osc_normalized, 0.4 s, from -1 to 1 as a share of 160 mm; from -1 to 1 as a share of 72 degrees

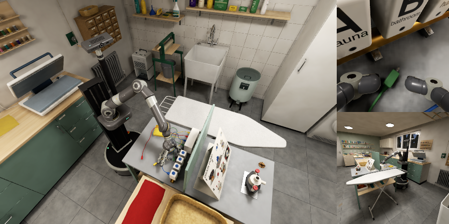R 765 101 905, 57 -27 -77, -27 -95 14, 32, tips 0 -29 158, 30 125 157, 0 27 160, -30 124 157. Base. Camera 1153 -302 2134, -47 46 -75, 73 68 -4

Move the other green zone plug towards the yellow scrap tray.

[0.015, 0.000, -0.104, 0.000, 0.000, 0.000, 0.57, 0.000, 0.000, 0.000, 0.000, 0.000, 0.000, 0.000, 0.000, 0.000, 0.000, 0.000, 0.000, 0.000, 0.000, 0.000]
